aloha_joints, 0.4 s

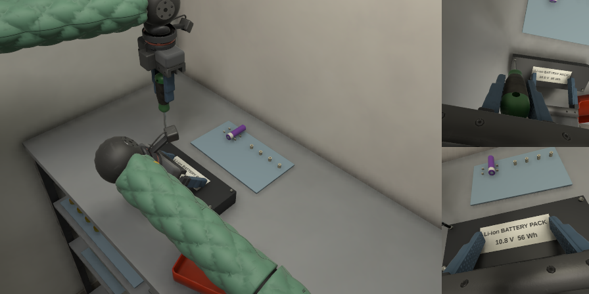R joints 38 20 -58 97 -8 -99 85, 826 -86 56, 61 -44 -65, -59 -81 0, 100. L joints 78 16 -83 70 77 -89 12, 929 -19 193, 0 0 -100, -66 -75 0, 32. Torso joints 842. Base. Camera 208 -237 698, 74 8 -67, 14 -99 4
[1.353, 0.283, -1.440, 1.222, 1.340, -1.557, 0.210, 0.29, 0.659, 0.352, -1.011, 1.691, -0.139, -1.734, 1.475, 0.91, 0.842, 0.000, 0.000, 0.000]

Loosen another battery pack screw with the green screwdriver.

[1.313, 0.281, -1.379, 1.221, 1.289, -1.590, 1.130, 0.00, 0.656, 0.352, -1.010, 1.686, -0.135, -1.726, 1.478, 0.91, 0.843, 0.000, 0.000, 0.000]
